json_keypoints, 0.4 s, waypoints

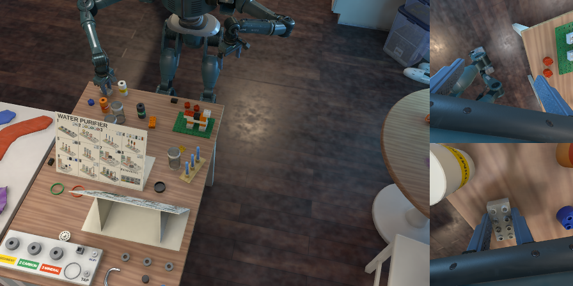R 481 -338 22, 1 0 -100, 96 -28 1, 31. L 347 277 242, 0 0 -100, 83 -56 0, 110. Base. Camera 1796 447 1567, -58 -9 -81, -20 98 4
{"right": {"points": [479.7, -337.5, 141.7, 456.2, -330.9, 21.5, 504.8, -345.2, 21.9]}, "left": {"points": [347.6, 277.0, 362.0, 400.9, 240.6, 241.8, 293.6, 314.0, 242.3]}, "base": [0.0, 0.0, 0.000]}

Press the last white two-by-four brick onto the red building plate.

{"right": {"points": [489.5, -315.7, 220.9, 480.0, -313.1, 100.9, 499.8, -317.9, 100.9]}, "left": {"points": [347.6, 277.0, 362.1, 400.9, 240.6, 241.8, 293.6, 314.1, 242.4]}}
